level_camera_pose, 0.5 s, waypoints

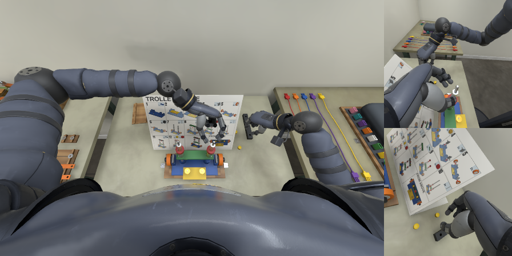R 270 548 268, 0 100 0, -64 0 77, 9, tips 15 30 124, 15 64 125, 6 44 75, -10 40 66, -21 39 60. L 69 417 174, 17 74 -65, -97 0 -26, 29, tips 15 -25 124, 24 -69 126, 7 -68 125, -10 -40 62, -22 -40 57. Base. Head 0 63. Camera 691, 0 89 45, 100 0 0
R568637317500600500436500577009t500500500i500500500m500500500r500500500l500500500 L517604294517574435403500474029t500500500i500500500m500500500r500500500l500500500 B500500500 E500500

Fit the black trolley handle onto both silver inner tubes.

R568637317499600500436500577008t500501500i500501500 L517602295517574435403499474028t500499500i500499500r500500503l500500502
